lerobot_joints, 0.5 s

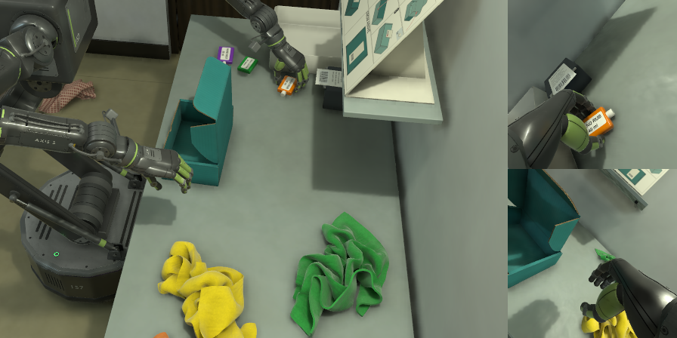R joints 31 109 -47 119 100 -22 -2, 404 -421 960, 16 6 -99, 95 26 17, 42, tips 15 18 124, 21 75 125, 4 75 125, -12 76 122, -28 77 109. L joints 85 24 -112 57 87 -32 19, 671 146 815, 0 0 -100, -93 36 0, 43, tips 16 -16 124, 21 -74 126, 4 -74 125, -12 -73 121, -27 -70 109. Torso joints 393. Base. Camera 624 -1335 2028, -2 68 -74, 100 8 4
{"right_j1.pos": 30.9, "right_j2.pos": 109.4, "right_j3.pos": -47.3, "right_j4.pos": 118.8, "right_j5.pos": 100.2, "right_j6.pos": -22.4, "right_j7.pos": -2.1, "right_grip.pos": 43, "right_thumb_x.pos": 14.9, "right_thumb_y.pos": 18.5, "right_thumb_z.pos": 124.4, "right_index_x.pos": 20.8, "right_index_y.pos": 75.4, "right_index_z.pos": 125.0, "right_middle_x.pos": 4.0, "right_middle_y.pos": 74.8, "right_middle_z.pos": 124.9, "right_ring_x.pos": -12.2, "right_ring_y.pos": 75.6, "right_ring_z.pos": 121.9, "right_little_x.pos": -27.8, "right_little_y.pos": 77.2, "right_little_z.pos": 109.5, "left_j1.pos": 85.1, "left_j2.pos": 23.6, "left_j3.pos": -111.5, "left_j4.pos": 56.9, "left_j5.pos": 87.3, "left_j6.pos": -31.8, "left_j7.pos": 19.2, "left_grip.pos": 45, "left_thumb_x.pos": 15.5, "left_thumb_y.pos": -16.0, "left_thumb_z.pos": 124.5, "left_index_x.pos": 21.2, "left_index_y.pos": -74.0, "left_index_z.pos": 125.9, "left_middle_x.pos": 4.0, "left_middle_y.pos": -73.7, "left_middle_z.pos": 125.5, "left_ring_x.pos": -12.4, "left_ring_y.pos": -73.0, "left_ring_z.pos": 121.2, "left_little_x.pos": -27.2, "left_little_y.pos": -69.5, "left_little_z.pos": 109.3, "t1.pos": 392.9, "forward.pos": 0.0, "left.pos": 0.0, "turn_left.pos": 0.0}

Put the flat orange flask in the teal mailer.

{"right_j1.pos": 31.0, "right_j2.pos": 109.5, "right_j3.pos": -47.3, "right_j4.pos": 118.9, "right_j5.pos": 100.5, "right_j6.pos": -22.6, "right_j7.pos": -2.3, "right_grip.pos": 43, "right_thumb_x.pos": 15.0, "right_thumb_y.pos": 18.3, "right_thumb_z.pos": 124.3, "right_index_x.pos": 20.8, "right_index_y.pos": 75.5, "right_index_z.pos": 125.0, "right_middle_x.pos": 4.1, "right_middle_y.pos": 74.9, "right_middle_z.pos": 124.9, "right_ring_x.pos": -12.2, "right_ring_y.pos": 75.6, "right_ring_z.pos": 121.9, "right_little_x.pos": -27.3, "right_little_y.pos": 76.8, "right_little_z.pos": 109.1, "left_j1.pos": 98.1, "left_j2.pos": 30.3, "left_j3.pos": -112.7, "left_j4.pos": 73.2, "left_j5.pos": 85.4, "left_j6.pos": -40.3, "left_j7.pos": 28.4, "left_grip.pos": 29, "left_thumb_x.pos": 16.3, "left_thumb_y.pos": -35.0, "left_thumb_z.pos": 121.4, "left_index_x.pos": 20.9, "left_index_y.pos": -61.6, "left_index_z.pos": 123.7, "left_middle_x.pos": 4.1, "left_middle_y.pos": -68.3, "left_middle_z.pos": 124.3, "left_ring_x.pos": -12.3, "left_ring_y.pos": -70.8, "left_ring_z.pos": 120.7, "left_little_x.pos": -27.2, "left_little_y.pos": -69.3, "left_little_z.pos": 109.3, "t1.pos": 391.6, "forward.pos": -0.1, "left.pos": -0.2, "turn_left.pos": 0.0}
